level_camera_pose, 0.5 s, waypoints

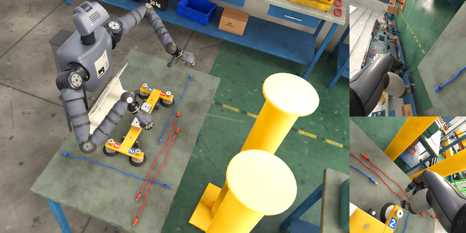R -9 1438 1060, -1 99 -12, 97 -2 -25, 11, tips 15 28 124, 15 65 125, 6 44 75, -10 40 66, -21 39 59. L 255 1445 1613, 25 85 47, -94 9 33, 15, tips 15 -26 125, 15 -67 126, 6 -44 75, -10 -40 66, -22 -39 59. Base. Camera 2478, 8 78 62, 99 -11 0
R498860515499599488597498475011t500500500i500500500m500500500r500500500l500500500 L564861653525585547406509533015t500500500i500500500m500500500r500500500l500500500 B500500500

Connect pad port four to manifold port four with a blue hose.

R516881527481586453590497457011i500501500r500500499 L572887673530576558406511533015
